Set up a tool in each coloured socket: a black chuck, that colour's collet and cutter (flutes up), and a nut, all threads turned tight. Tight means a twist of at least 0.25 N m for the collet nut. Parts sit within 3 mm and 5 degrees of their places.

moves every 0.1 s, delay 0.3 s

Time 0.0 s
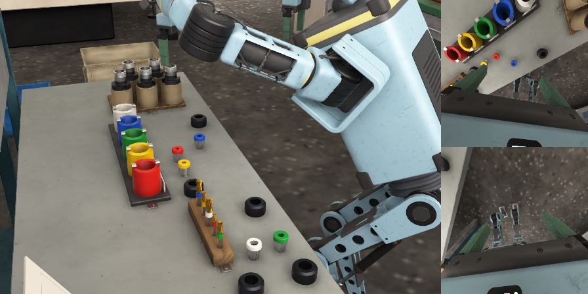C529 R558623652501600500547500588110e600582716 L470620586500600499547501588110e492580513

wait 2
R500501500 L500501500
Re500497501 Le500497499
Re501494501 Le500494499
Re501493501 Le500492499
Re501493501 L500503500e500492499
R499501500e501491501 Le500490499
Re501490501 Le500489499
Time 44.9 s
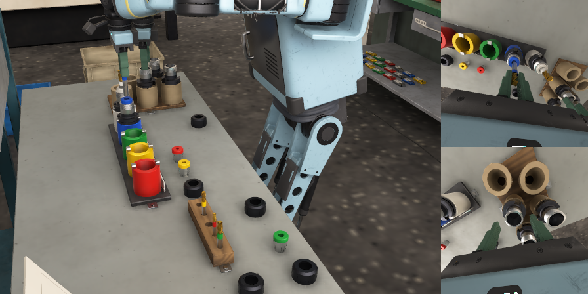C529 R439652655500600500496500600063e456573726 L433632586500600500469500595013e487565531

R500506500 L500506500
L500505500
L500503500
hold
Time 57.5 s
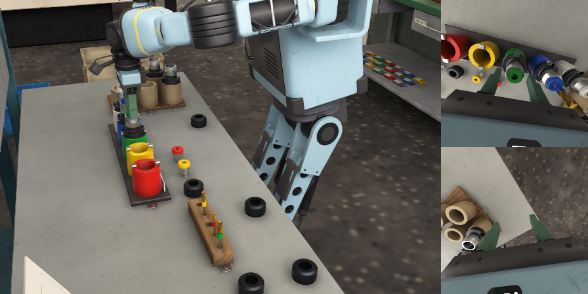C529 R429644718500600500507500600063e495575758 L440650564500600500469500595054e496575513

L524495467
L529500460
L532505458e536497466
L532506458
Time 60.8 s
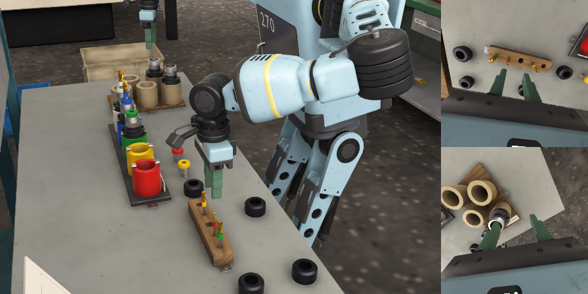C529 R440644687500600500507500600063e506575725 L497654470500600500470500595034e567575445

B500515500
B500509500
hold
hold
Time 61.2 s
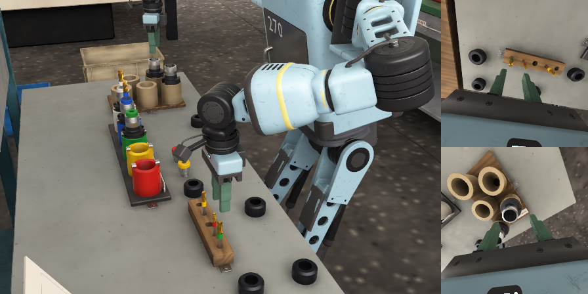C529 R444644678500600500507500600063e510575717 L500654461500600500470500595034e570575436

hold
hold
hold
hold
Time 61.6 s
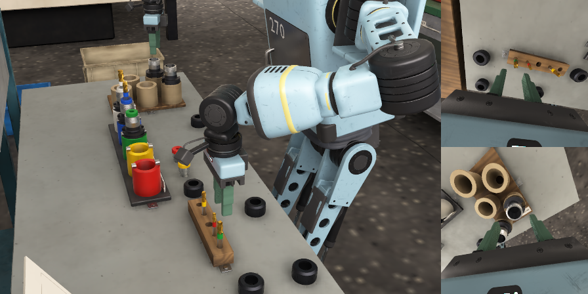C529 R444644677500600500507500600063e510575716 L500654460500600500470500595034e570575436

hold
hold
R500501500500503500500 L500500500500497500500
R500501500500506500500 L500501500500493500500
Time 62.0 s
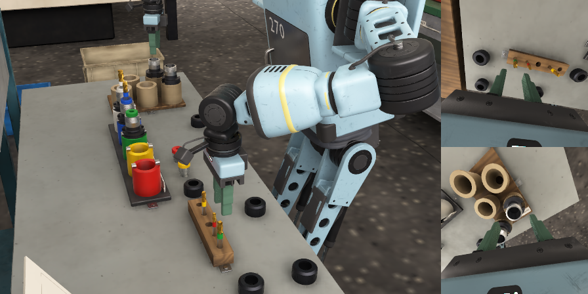C529 R444644677500600500507500600063e510575716 L501654460500600500470500595034e570575435

R499501500500509500500 L500502500500489500500
R499501500500512500500 L499502501500486500500
R499502500499514500500 L499501501500484500500
R499502500499516500500 L499501501500483500500
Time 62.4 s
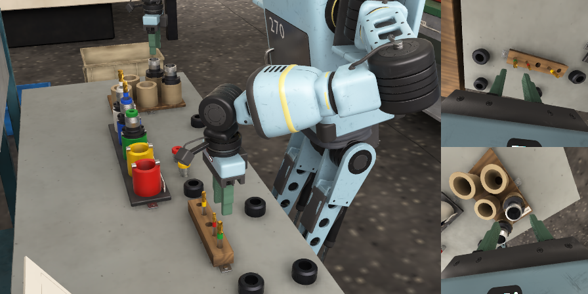C529 R444644677500600500513500599063e510575716 L501654460500600500463500593034e570575435

R499502500500517500500 L499502501500482500500
R499502500500517500500 L499502501500481500500
R499503500500517500500 L499502501500481500500
R500503500500518500500 L500502501500482500500
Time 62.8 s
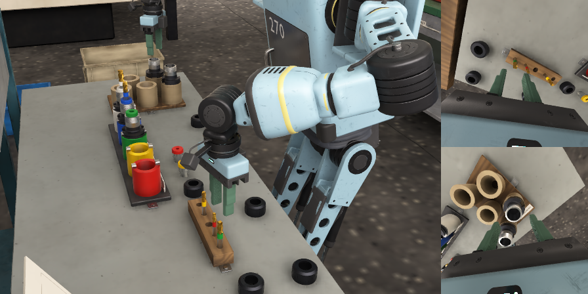C529 R444645677500600500535500594063e509575716 L500655460500600500442500581034e570576436

R500503500500517500500 L500502501500482500500
R499502500500517500500 L499502501500482500500
R499502500500516500500 L499502501500482500500
R499502500500515500500 L499502501500484500500
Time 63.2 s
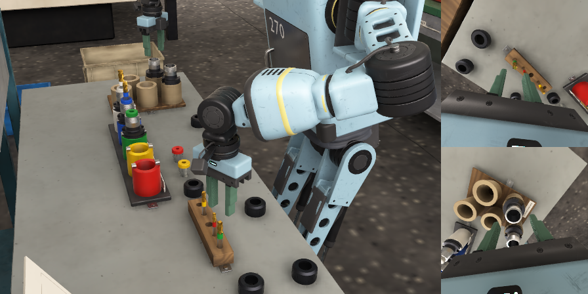C529 R444646677500600500558500581063e509575716 L500656460500600500421500562034e569576436

R499502500500511500500 L500501501500488500500e499497500
R500501500500508500500 L500501500500491500500
R500501500500506500500 L499500500500493500500
R500501500500505500500 L500501500500494500500
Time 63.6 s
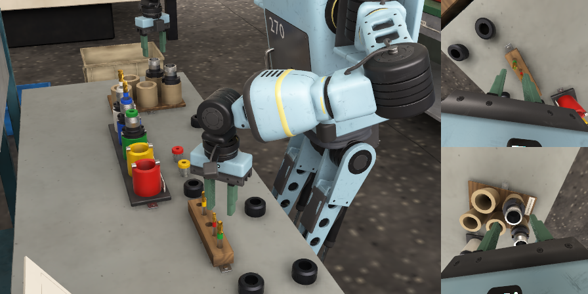C529 R443647677500600500576500565063e508575715 L499657461500600500408500540034e569576436

hold
L500500500500499500500
hold
hold
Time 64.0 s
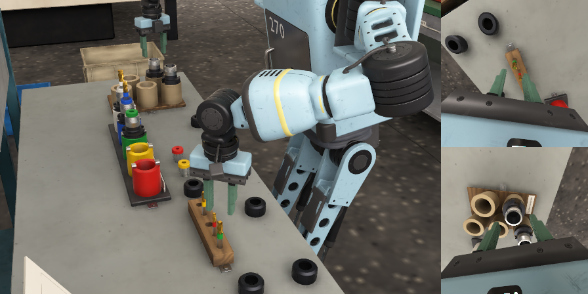C529 R443648677500600500581500559063e508575715 L499657461500600500405500530034e569576436

hold
R499501500500503500500 L500503499500498500500
R499504500499506500500 L500507499500496500500
R499507500499509500500 L500512498500495500500
R499510500500511500500 L499516497500494500500
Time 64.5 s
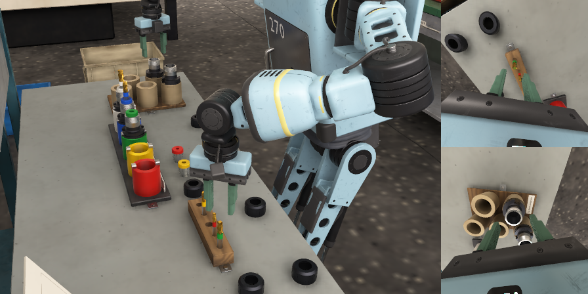C529 R443648677500600500582500557063e508575715 L499657461500600500404500529034e568576436

R499515500500509500500 L500521498500495500500
R500519500500506500500 L499522499
R500518500 L500518500
R500514500 L500511500
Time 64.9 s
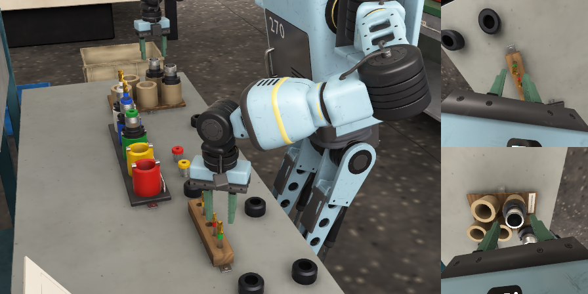C529 R443652677500600500589500546063e507576715 L499664460500600500402500521034e567579436

R500508500 L500505500
L500502500
hold
R500500500500500500468 L500500500500500500466
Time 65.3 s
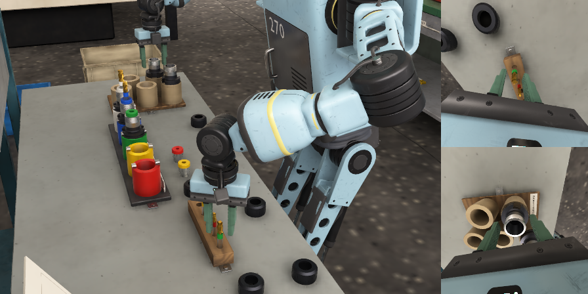C529 R443658677500600500590500544063e505577714 L499670460500600500402500521034e565581436

hold
hold
hold
hold
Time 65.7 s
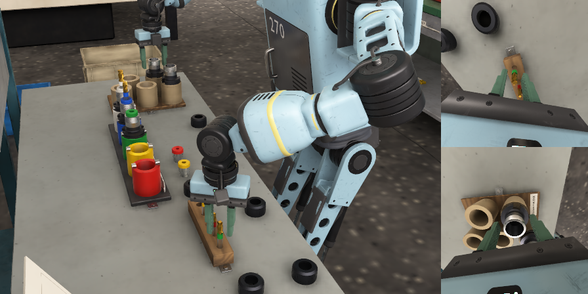C529 R443658677500600500590500544049e505577714 L499670460500600500402500521016e565581436

hold
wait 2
L500493500
L500484500500501500500
L500470501500502500500
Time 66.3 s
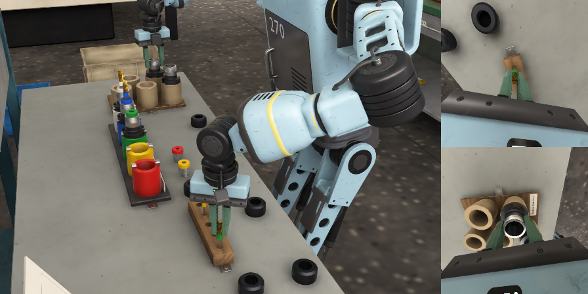C529 R443658677500600500590500543040e505577714 L499670460500600500402500521011e565581436

L499458503500503500500
L494454511500507500500e501484499
L488457521500511500500e489484501
L482465532500513499500e476487504
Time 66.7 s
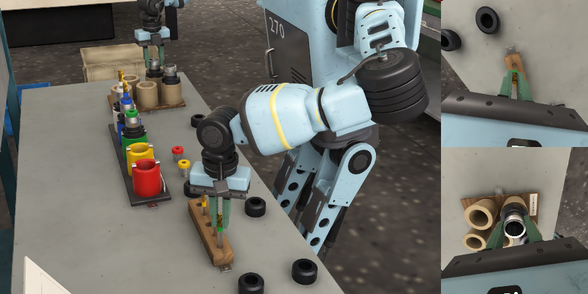C529 R443658677501600500590500543040e505577714 L499660460500600500403500523011e569577436

L478473540500512500500e467490507
L475482544500512500500e459492511
L474488546500513500500e456494514
L473491547500513500500e454494518
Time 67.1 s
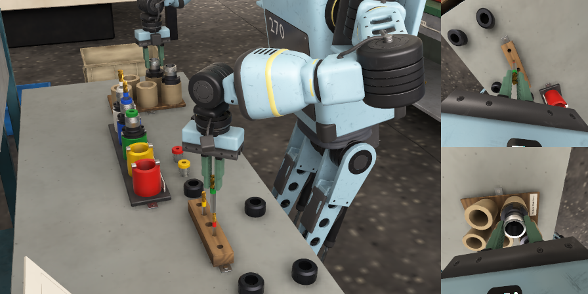C529 R443658677500600500590500544040e505577714 L493643471500600500408500538011e560571437

L473493547500512500500e455495521
L473494547501512500500e456496525
L473494547501513500500
L473494547500513501500
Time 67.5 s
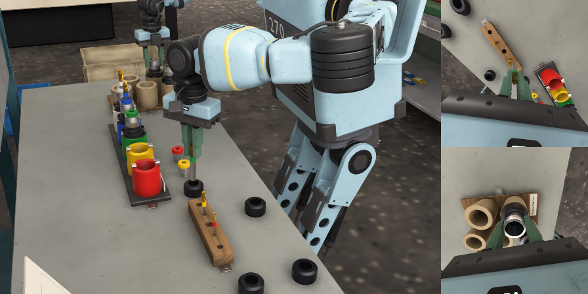C529 R443658677501600500590499544040e505577714 L482638491500600499416500555011e540569445

L473495547500512500500
L473495547500512500500
L473494547500513501500
L473494547500513501500
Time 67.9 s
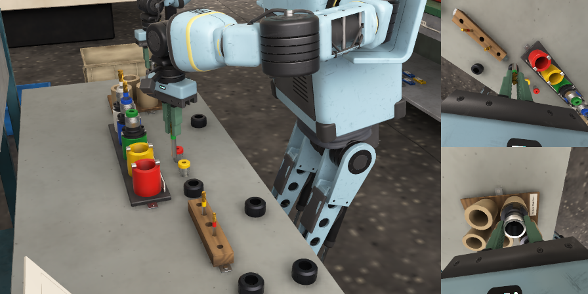C529 R443658677501600500590499544040e505577714 L470636512500600500428500570011e522568458

L473494547500512500500e471497543
L474495547500512500500e474497546
L473494546500512501500
L475494544501512501500
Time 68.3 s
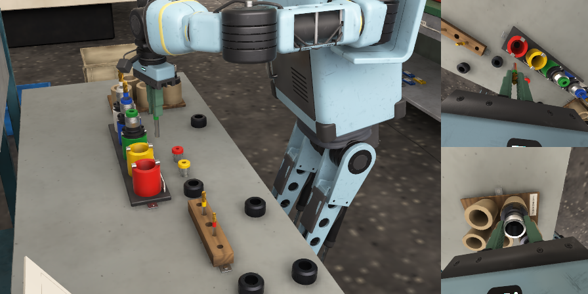C529 R443658677501600500590499544040e505577714 L459633532500600500443500582011e507568476

L477497540501511500500
L481498533500509500500
L485499526500507501500
L489500519500505501500
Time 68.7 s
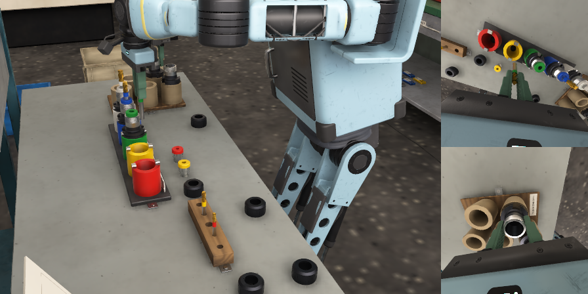C529 R443658677501600500590499543040e505577714 L448631552500600500459500591011e499568497

L492500513500504500500
L494501509
L496502507500501501500
L498502503500501501500
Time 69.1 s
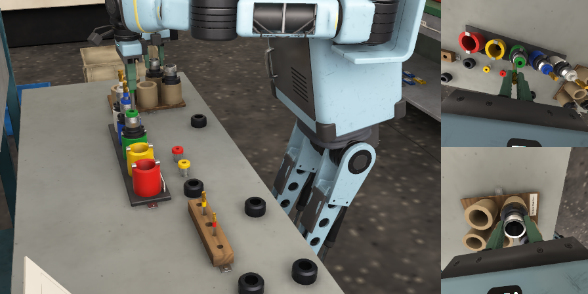C529 R443658677501600500590499543040e505577714 L442631563500600500468500595011e496570509

hold
hold
L500499500
hold
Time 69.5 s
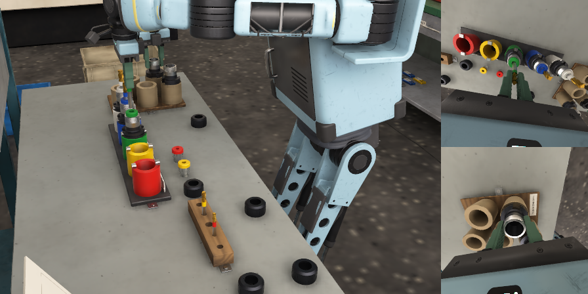C529 R443658677501600500590499544040e505577714 L440631565500600500470500595011e496570511

hold
L500500500
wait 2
L501502500
L501505499
L501507499
L501507500
L501507500
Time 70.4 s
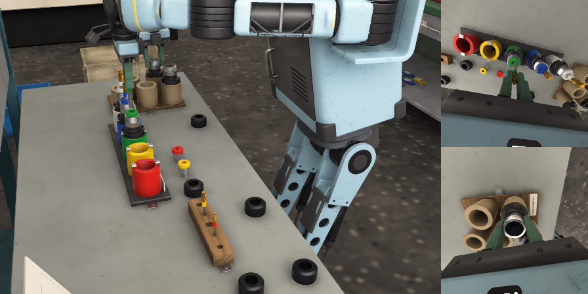C529 R443658677501600500590499544040e505577714 L440632565500600500470500595011e496571511

L500506500
L500504500
hold
hold
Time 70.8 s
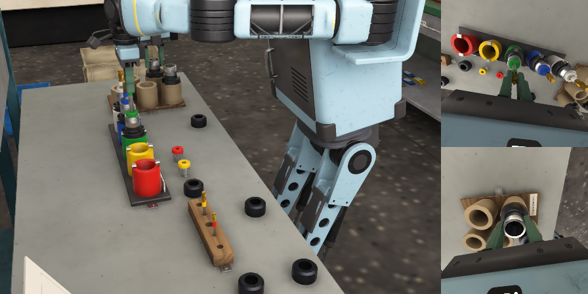C529 R443658677501600500590499544040e505577714 L441635565500600500470500595011e496572511

hold
R500495500 L500506500
R500488500 L500513500
R499477500 L500516500
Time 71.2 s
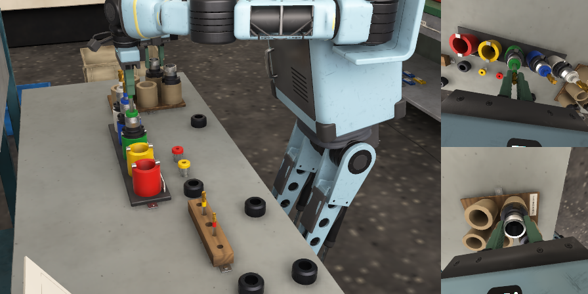C529 R443658677501600500590499544040e505577714 L441636565500600500470500595011e496573511

R500467499 L501514500
R500457499 L501512500
R500452498500499500500 L500509499500500500523
R502454494500494500500 L500505499
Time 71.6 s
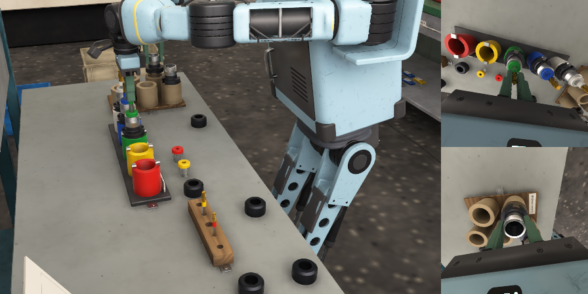C529 R443651677500600500590500544040e507576715 L441642565500600500470500595011e496576511

R503459488500489500500
R505466478500487500500
R507473469500486501500 L501499500
R509481462500486501500 L501493500
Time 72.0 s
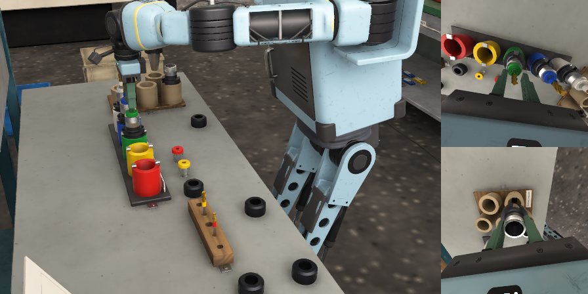C529 R443632674501600500586500551040e509574716 L441644565500600500470500595034e496577511

R510487459500486500500 L501485499
R511493457500486500500e478494489 L502475497
R510496456500486500500e477493487 L505471494500500500538
R510498456500486500500e475494485 L514477484500499500500
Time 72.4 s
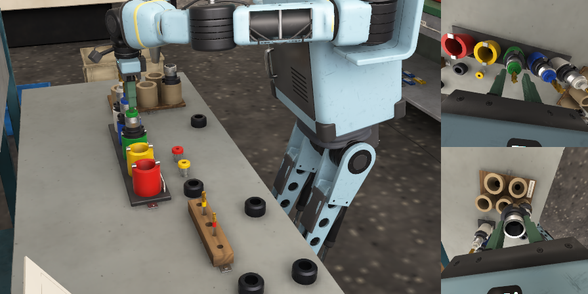C529 R447625659500600500574500568040e503573713 L441641565500600500470500595034e496575511

R511500456500486500500e474494482 L523487472
R511502457500486500500e473496480 L532502463500498499500
R509499456500486501500e472495477 L534505460
R509501457500486500500e470495472 L536513459500498499500
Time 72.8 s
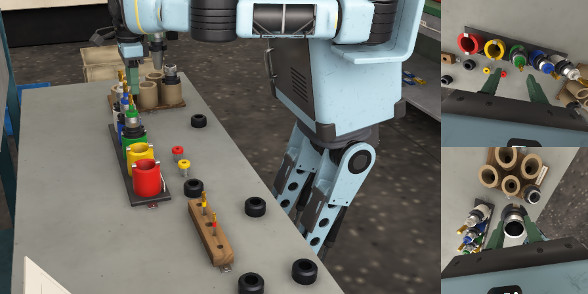C529 R452625640501600500558500582040e492570706 L446632558500600500469500595068e498570500

R508499456500486500500e471495471 L535513459
R507500456500486500500e471495467 L535516459500498499500
R506501456500486500500e472496465 L534517459
R505501456500487500500e474497463 L534516460500498500500
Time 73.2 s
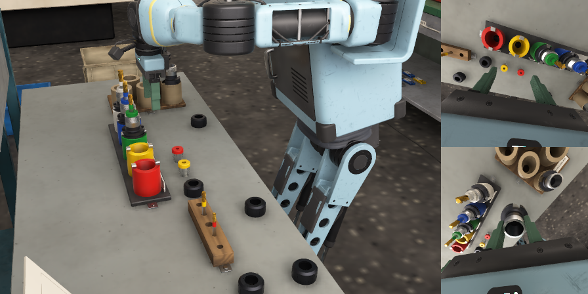C529 R455626621500600500539500592040e480569695 L461636541500600500466500594072e506569478

R505500456500486500500e476497461 L535515460
R504499456500486500500e478497460 L535514460500498500500
R504500456500486500500e480499458 L535516460e538504467
R502500456500486501500e483499457 L534516460500498499500e540503469
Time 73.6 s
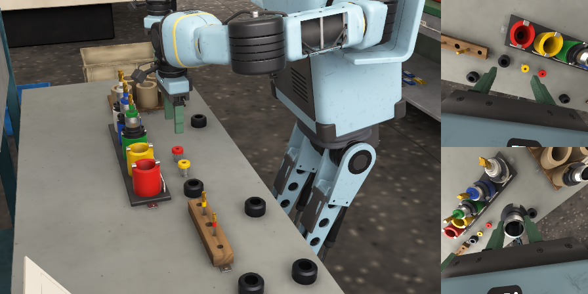C529 R458628602500600500519500598040e468567679 L476643523499600500464500593072e520572460

R501500456500486501500e486499457 L534515460e543504472
R501501456500486500500e489501456 L535516460500498499500e546506474
R500500455500486500500e492500456 L534515460500498500500e549505477
R498500456500486500500e494500457 L534515460
